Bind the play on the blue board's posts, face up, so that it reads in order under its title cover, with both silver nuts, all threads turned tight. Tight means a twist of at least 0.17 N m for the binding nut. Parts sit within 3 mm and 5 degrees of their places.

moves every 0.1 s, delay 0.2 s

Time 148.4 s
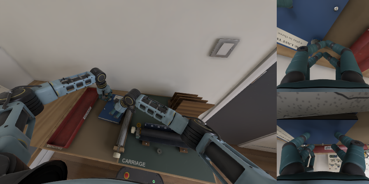C547 R462634335443581515474500403059t518461631i519536631m481531630r481469631e556591283 L442635363498600508403500474000t518513631i519501626m481492630r481508630e401565297

Li500478508
Li500476508
Rt500501500i500501500m500502500r500498500 L503501500500500500500i500474508
Rt500499500m500503500r500497500 L507502500500509500500i500472508
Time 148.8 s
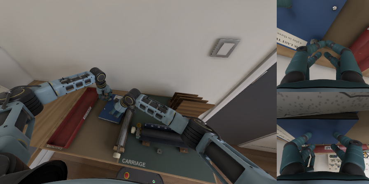C547 R462633335443581515474500403051t519465631i519532631m481530631r481470631e556591282 L442635363498600508403500476000t518513632i519499627m481489631r481511631e401564297

Ri500503500m500504500r500496500 L510503499501521499500i500471508
Rm500504500r500496500 L513503499501537499500i500469508
Rt500498500i500504500 L514503497500550499500i500467508
Rm500503500r500497500 L515504496500558500500i500465508
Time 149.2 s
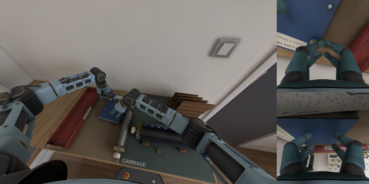C547 R462634335443581515474500403051t519465631i519533631m481533631r481467631e556591282 L443635363499600509400500491000t518512631i519498627m481489631r481511631e401564297

L515504495500561500500i500463508
L513503494501562500500i500464507e502499502
L510503493500562500500i500472504e501498501
Rm500501500r500499500 L506503490500562500500i500484502m500496502e500499500
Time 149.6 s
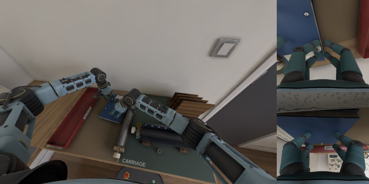C547 R462634335443581515474500403055t519464631i519535630m481536631r481464631e556591282 L446635363505600507418500557016t518512631i519480633m481492630r481511631e401565297

L504503489500560500500i500493501
Ri500501500 L501504490501554500500i500502500
L500504491501547500500i500509500m500499500
L499504492501543500500i500514499m500501500
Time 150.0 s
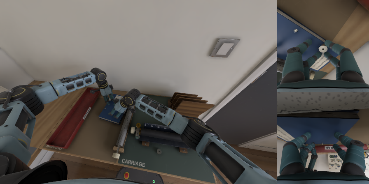C547 R461634335443581515474500403056t518463631i519536631m481536631r481464631e555591282 L449635360508600502477500597032t518512631i519464635m481489631r481511631e401564297

L499504493501539500500i500518498
L499504495500527500500t500498500i500520497
L500503496500514500500t500498499i500519496r500499500
Li500514496e500499500
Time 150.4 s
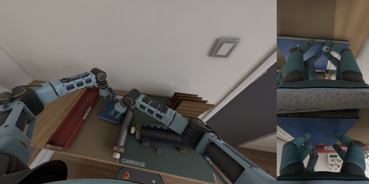C547 R462634335443581515474500403057t519463631i519536630m481536631r481464631e556591282 L448635358508600498528500596022t519512631i519475634m481489632r481512631e401564297

Li500506498
Lt499499500i500501499
Li500499500
L502500498t499505500i500493500m500494499r500505500
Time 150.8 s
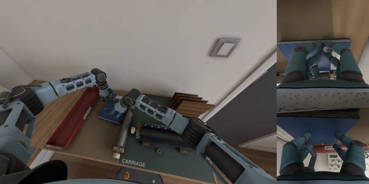C547 R462634335443581515474500403057t519463631i519537630m481536631r481464631e556591282 L448636357508600497535500594005t519511631i519490631m481489632r481512631e401564297

L502496499t499517500i500484500m500485500r500516500
L503492500t499519499r500519499
L503488501t499518500i500490500r500518499
L503488500500498500500t499511499r500507499
L504492501500489500500t500500501r500499500
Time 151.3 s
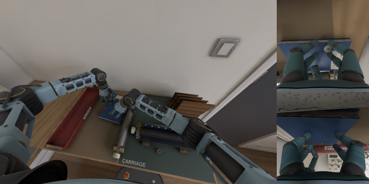C547 R462634335443581516474500403057t519463631i519537630m481536631r481464631e556591282 L448635357508600497535500594029t519523631i519478631m481479631r481522631e401564297

L507496503500476500500t500495501
L510498507500459500500e506498505
L511499510500446500500t500496500
L510499512500438500500
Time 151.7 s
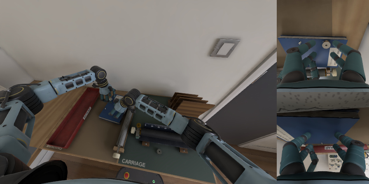C547 R462634335443581515474500403057t519463631i519537630m481536631r481464631e556591282 L450632358508600498524500597039t518530631i519474631m481474632r481528631e401563297

Rt500499500 L508499512500435500500
L503499510500435500500r500499500
L498499508501435500500
L493499505501434500500e501500501
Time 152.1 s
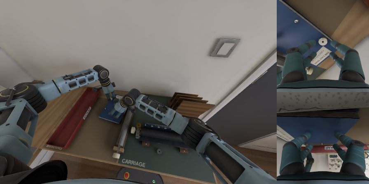C547 R462633335443581515474500403057t518463631i519537630m481536631r481464631e556591282 L453631362507600503456500590036t518526631i519474631m481474632r481527631e404563299

L492500503501434500500e501499501
L491500501500434500500e501498501
L491499500500435500500
L491499498500434500500
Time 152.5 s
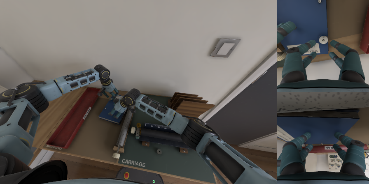C547 R462633335443581515474500403057t518463631i519537630m481536631r481464631e556591282 L451631365503600508405500531036t518526631i519474631m481474632r481526631e404563300

L492499496500434500500
L493500494500434500500
L494500492500435500500
L495502491500435500500e501504499
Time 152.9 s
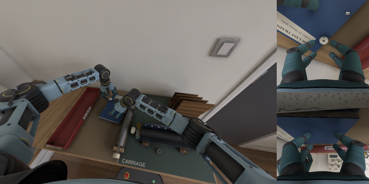C547 R462633335443581515474500403057t518463631i519537630m481536631r481464631e556591282 L448631364496600507411500454036t518526631i519474631m481474632r481526631e404564300

R501500499 L496504490500434500500e502504500
R501497499 L498507490500434500500e503504501
R501493499 L500508489500436500500e502505500
R501490499 L502507491500446500500
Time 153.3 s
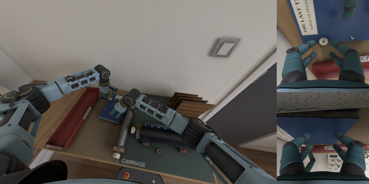C547 R462634335443581515474500403057t518463631i519537630m481536631r481464631e556591282 L445632362492600502470500404036t518526631i519474631m481474632r481526631e405565299

R501489499i500501500m500502500r500498500 L503506492500458500500
L502504495500475500500
hold
hold
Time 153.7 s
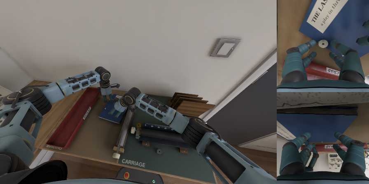C547 R462631335443581515474500403058t518463631i519537631m481537631r481463631e556590282 L445635359493600497537500407036t518526631i519474631m481474632r481526631e405567299

L501500499
Lt501500500
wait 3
R502499498
hold
hold
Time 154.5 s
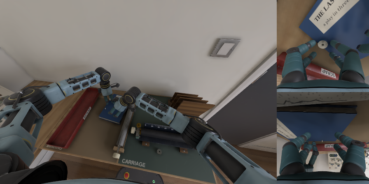C547 R462630335443581515474500403059t518462631i519537630m481538631r481462631e556590282 L446636358493600496546500411035t519526631i519474631m481474632r481526631e405568299

hold
hold
L500499498501499501500t500488500i500512500m500513499r500489500
L499499498
L498499498t500488500i500512500m500513499r500489500
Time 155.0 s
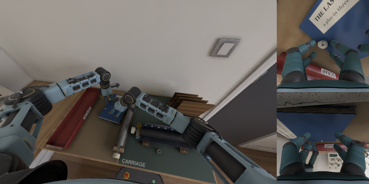C547 R462630334443581515474500403059t518462631i519537630m481538631r481462631e557590282 L446636358493600496546500411035t519526631i519475631m481474632r481526631e405568299

Lt499500500i500498500m500505500r500496500
Lm500503500r500496500
L500500499t500496499i500505498m500501500r500499500
Lt500487496i500520493m500514494r500486495
Lt500478490i500533484m500526485r500474486
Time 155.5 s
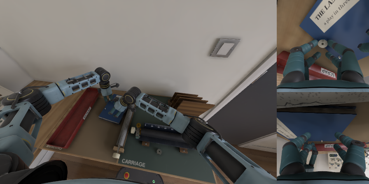C547 R462630334443581515474500403059t518462631i519537630m481538631r481462631e556590282 L445635358493600497547501412023t519519632i519480632m481487631r481515631e404567299

L496500499t500473486i500539477m500532478r500468479
L491499500t500474487i500537478m500524483r500475483
L487499500t500476489i500535481m500521486r500478486
L485499500t500476488i500536479m500522485r500477485
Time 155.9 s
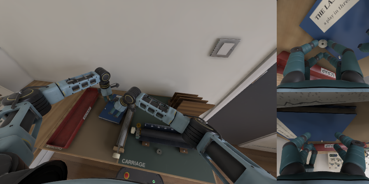C547 R462630334443581515474500403059t518462631i519537630m481538631r481462631e556590282 L445635358493600497547500412018t519516631i519483631m481496627r481506628e404567299

L486499500
R501500499 L488499500
R501503499 L492499500
R501507499 L496499499
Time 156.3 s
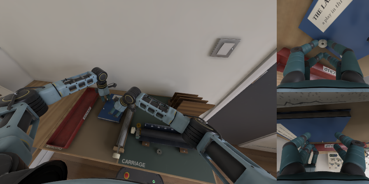C547 R462630334443581515474500403059t518462631i519537630m481538631r481462631e556590282 L440635358493600497547501412017t519516631i519483631m481496627r481506628e402567297

R500510499
R500512499
R500511499
R501510499
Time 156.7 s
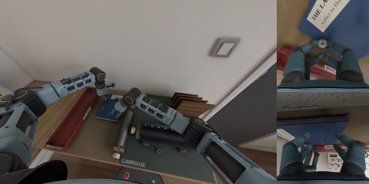C547 R462632334443581515474500403059t518462631i519537630m481538631r481462631e556591282 L438635358492600497547501412017t519516631i519483631m481496627r481506628e401567296

R501511499i500501501
hold
Rt501500501
Ri500502502
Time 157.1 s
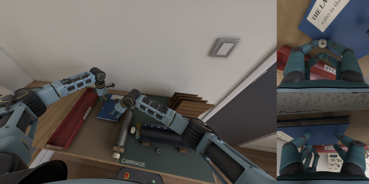C547 R462634335443580516474500403059t518462630i519537630m481538631r481462631e555592282 L438636359492600497547501412017t519516631i519482631m481496627r481506628e401567297

hold
Rt501499501 L500499500499503500500
L499499501499514500500
L499499503500527500500
Rt502499501i500503502 L499499505500536500500i501537479
